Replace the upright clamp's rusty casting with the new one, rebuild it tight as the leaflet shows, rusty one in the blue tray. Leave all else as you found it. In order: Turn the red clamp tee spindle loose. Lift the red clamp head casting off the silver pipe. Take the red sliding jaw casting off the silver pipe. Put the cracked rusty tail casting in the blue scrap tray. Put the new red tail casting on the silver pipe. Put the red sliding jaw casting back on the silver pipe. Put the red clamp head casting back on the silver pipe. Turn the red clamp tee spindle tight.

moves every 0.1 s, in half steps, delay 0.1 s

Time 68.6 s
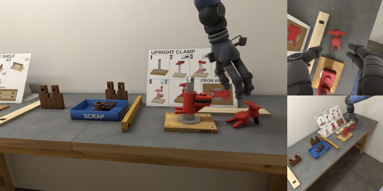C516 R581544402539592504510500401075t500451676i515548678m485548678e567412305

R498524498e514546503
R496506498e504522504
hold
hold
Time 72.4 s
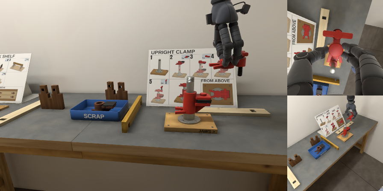C516 R567512405516599502495503400035t500471676i515529678m485528677e567400298

R401466512498512520500e472478520
R404488510497510516500e482500522
R420504508499508512500e492518521
R450532504499504508500e500530520
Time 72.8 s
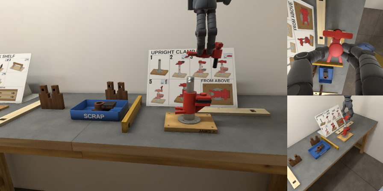C516 R548507407503600500486501401035t500471676i515529678m485528677e564398301

R472550502500502504500e504538522
R488558499e507540517
R494546498e505534516
R496524498e501520512
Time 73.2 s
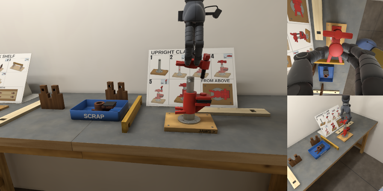C516 R543517408500600500484500401035t500471676i515529678m485528677e565403303

hold
hold
hold
hold
